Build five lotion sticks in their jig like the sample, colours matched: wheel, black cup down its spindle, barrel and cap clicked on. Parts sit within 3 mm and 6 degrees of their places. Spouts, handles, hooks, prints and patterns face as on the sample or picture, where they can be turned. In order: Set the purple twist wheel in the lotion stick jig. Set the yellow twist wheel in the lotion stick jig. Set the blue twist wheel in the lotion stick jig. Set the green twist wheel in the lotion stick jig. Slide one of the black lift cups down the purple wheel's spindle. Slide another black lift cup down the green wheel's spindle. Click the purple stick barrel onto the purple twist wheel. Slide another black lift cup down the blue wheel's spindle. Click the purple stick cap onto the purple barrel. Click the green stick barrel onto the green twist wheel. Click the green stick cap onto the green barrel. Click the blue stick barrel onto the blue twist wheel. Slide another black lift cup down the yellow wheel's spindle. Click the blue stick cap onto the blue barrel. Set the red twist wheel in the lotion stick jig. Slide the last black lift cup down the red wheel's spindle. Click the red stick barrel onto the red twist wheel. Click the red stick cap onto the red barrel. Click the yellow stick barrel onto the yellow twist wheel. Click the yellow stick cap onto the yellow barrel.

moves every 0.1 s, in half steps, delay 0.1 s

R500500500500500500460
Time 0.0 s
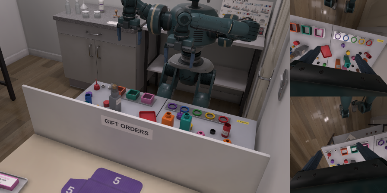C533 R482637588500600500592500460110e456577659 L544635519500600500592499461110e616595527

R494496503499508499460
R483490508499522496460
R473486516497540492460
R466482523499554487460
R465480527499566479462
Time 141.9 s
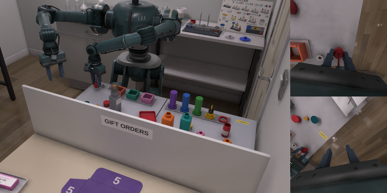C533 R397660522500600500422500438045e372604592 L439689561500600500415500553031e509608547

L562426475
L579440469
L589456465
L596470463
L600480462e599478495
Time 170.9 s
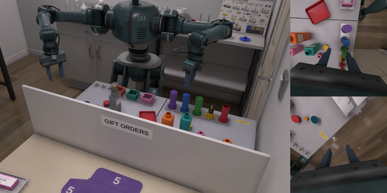C533 R397660522500600500422500438045e372604592 L551653507496600503553499585048e598606562

L392492520494494492500e446468460
L392492520494492492500
L394492518494492492500
L394492518496494490500
L392492520496494490500
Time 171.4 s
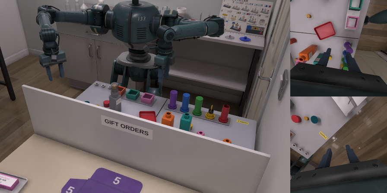C533 R397660522500600500422500438045e372604592 L522651512505600498547500588048e580599551

L391494518494494492500
L392494517494494492500e401474472
L394492518494494492500e397474479
L392494520494494492500e391480484
L392500520496494493500
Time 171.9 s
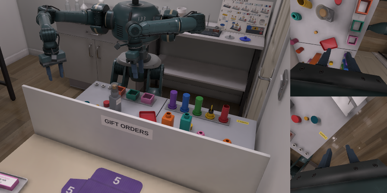C533 R397660521500600500422500438045e372604592 L496649516513599494543500590048e559593544

L394514518497494492500
L400526518496496493500
L407546517497496494500
L418566514497496494500
L439586510
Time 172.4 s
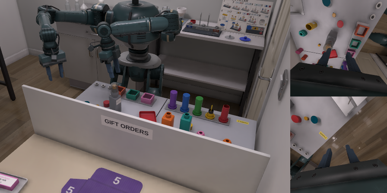C533 R397660522500600500422500438045e372604592 L466656521522597492538499593048e524597544

L459598507
L479598504
L490592501
L497576500
L500560500
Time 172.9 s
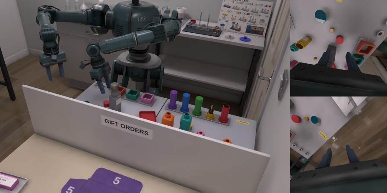C533 R397660522500600500422500438045e372604592 L458678523523597491537500593048e516609543

L500542500
L500530500
L500518500
L500508500
hold
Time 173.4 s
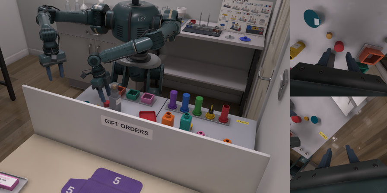C533 R397660522500600500422500438045e372604592 L458690523523597491537500593048e515615543

L500502500
hold
L500500500
L500500500
L500510500499500499500
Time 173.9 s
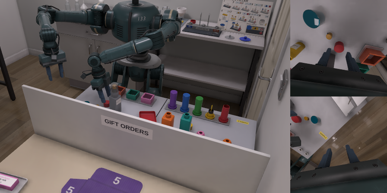C533 R397660522500600500422500438045e372604592 L458690523523597491537500593048e515615543

L500522500
L500532500
L499534499
L499528499
L500518500
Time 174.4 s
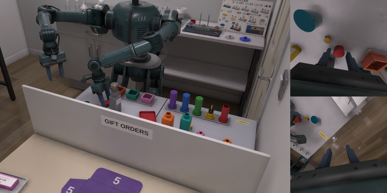C533 R397660522500600500422500438045e372604592 L458697523523597490537500593048e514619543

L500508500
hold
hold
L500500500500500500476
hold
hold
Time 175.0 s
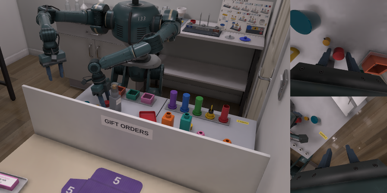C533 R397660522500600500422500438045e372604592 L458698523523597490537500593039e514620543

hold
hold
hold
L500488500
L500470500
L500444500e506462500
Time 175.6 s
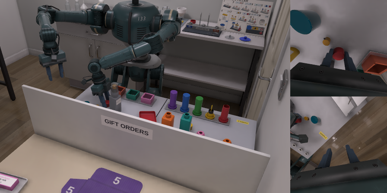C533 R397660521500600500422500438045e372604592 L458697523523597490537500593034e514618543

L500422500e510450501
L500404500e511446503
L503394500e511440506
L506390500e513442507
L510392499e517446509
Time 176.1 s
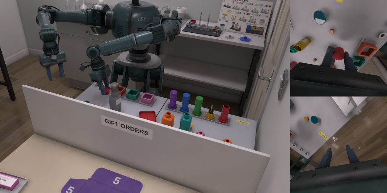C533 R397660521500600500422500438045e372604592 L458673522523597490537501593034e517603544

L531400494500494500500
L557414489500490500500
L582436486501486499500
L598456482501484499500
L606476482500480500500
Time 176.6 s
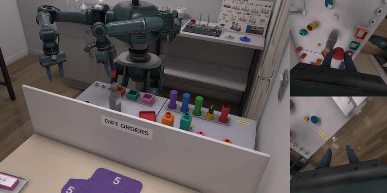C533 R397660522500600500422500438045e372604592 L472650520524597492530500595034e534592544

L608490480500478500500
L609498482501476499500
L609504482501476499500e589498510
L609506482501476499500e588502514
L609506482500476500500e586506519
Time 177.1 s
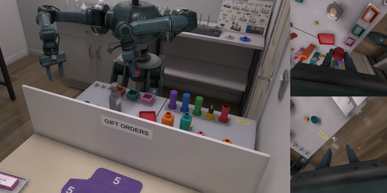C533 R397660521500600500422500438045e372604592 L501649515524597498509500600034e559592545

L610506480499474499500e582508523
L608506480499474499500
L608506480501476499500
L609506482501476499500
L609506482500474500500
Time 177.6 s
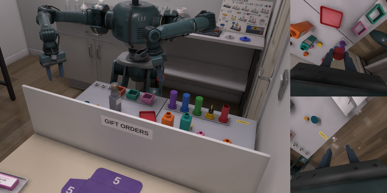C533 R397660522500600500422500438045e372604592 L531651510525597504486500599034e580595552

L608506480500474500500
L608506480500474500500e551514531
L608506480499476499500e545512531
L609504482499476499500e540514528
L609506482501476499500e531516523
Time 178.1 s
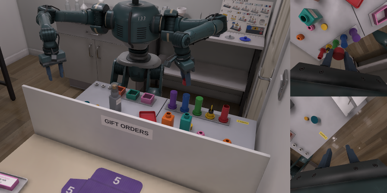C533 R397660522500600500422500438045e372604592 L560652506523597509463500593034e594600560

L606510482501478499500e527516521
L605512480499478499500e521514516
L605518480499480499500e517514514
L603528482499480499500
L589540485500484500500
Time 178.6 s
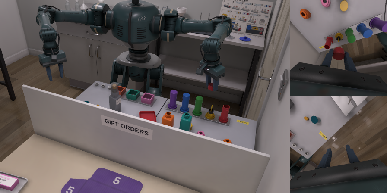C533 R397660522500600500422500438045e372604592 L588656501521597514445500583034e599604564

L572548487500488500500
L548552492
L528548494499498499500
L511538497
L501528499
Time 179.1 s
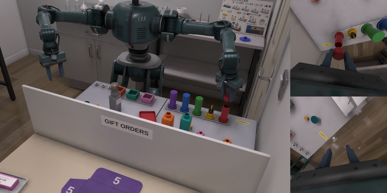C533 R397660521500600500422500438045e372604592 L603668498520597516438500579034e600609564

L499518499
L500510500
hold
hold
hold
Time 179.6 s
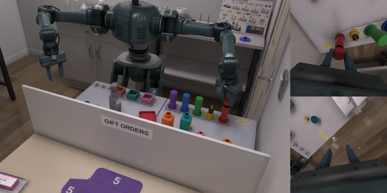C533 R397660522500600500422500438045e372604592 L603672498520597516438500579034e600610564

L499508499
L499516499
L499518499
L500516500
L500516500
L500518500
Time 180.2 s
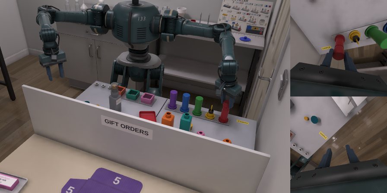C533 R397660522500600500422500438045e372604592 L603676498520597516438500579034e600612563

L500516500
L500512500
L500508500
hold
hold
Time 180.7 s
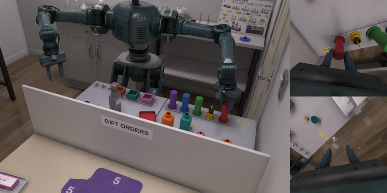C533 R397660522500600500422500438045e372604592 L603678498520597516438500579034e600613563

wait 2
L501512501
L501518501
L501524504
L504528504
L504528504
hold
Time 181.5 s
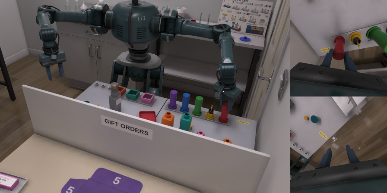C533 R397660522500600500422500438045e372604592 L603679498521597515438501579034e600613563

L501518501
L503512500
L503510500
hold
hold
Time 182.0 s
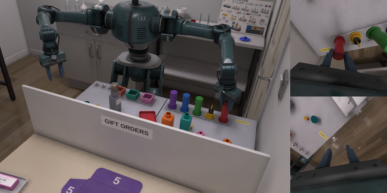C533 R397660522500600500422500438045e372604592 L603679498520597516438500579034e600613563

L500506500500500500514
L500502500
hold
L500494500
L500486500
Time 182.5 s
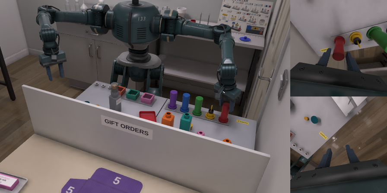C533 R397660522500600500422500438045e372604592 L603679498520597516438500579048e600613563

L499474499
L490452499e497478500
L476434499500498500500e493468499
L446436497497494503500e490472493
L421450494497490506500
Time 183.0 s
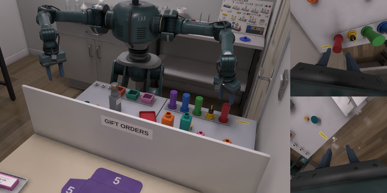C533 R397660522500600500422500438045e372604592 L597666498519597515437500577048e599607563

L401466491497488506500
L393480491494488506500
L390492491493488507500
L391498493493486507497
L390502491494484508497
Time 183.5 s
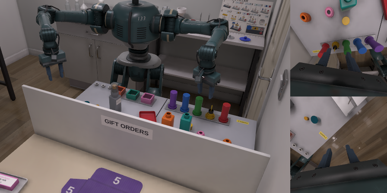C533 R397660522500600500422500438045e372604592 L569661495512599511428501570045e592604557

L390504491493484507500e462490473
L391506490493484507500e459490473
L390504491491484508500e458494472
L390504491491484508500e456496473
L391504490490484507500e451494473
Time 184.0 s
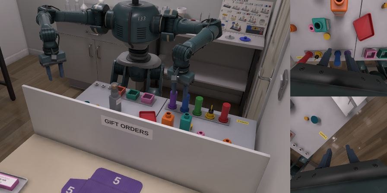C533 R397660522500600500422500438045e372604592 L540662493504600506419500558045e581603550

L391504490490484507500e445492473
L393506491492484506500
L393506491492484506500
L391504490489484506500
L393502488489484506500
